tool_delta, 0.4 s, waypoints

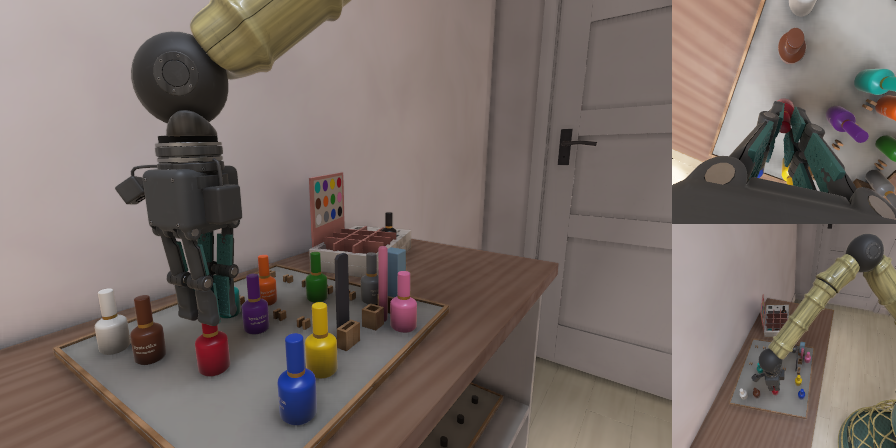R -149 164 375, 0 100 0, 45 0 89, 12. Camera 256, -1 21 98, 100 3 0

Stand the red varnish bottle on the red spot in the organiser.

R500500490499500500488
